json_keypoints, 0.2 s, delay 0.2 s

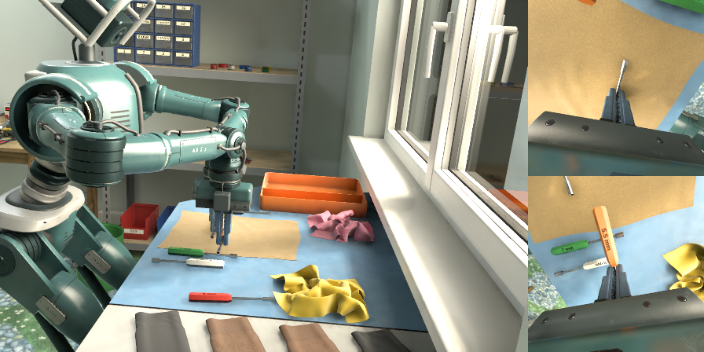R 404 -226 809, 0 1 -100, 100 0 0, 4. L 360 -39 759, 1 0 -100, -100 -1 -1, 4. Base. Camera 541 -1229 1242, -6 96 -28, 100 7 6
{"right": {"points": [403.7, -226.8, 929.2, 392.2, -225.8, 809.2, 415.7, -225.8, 809.2]}, "left": {"points": [359.1, -38.3, 879.1, 348.2, -38.9, 759.0, 371.7, -38.7, 759.1]}, "base": [0.0, 0.0, 0.000]}

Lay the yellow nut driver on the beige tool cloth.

{"right": {"points": [403.7, -226.9, 929.4, 393.9, -225.8, 809.3, 413.9, -225.8, 809.4]}, "left": {"points": [359.1, -38.9, 874.9, 349.9, -39.3, 754.9, 369.9, -39.3, 755.0]}, "base": [-0.2, 0.1, 0.000]}
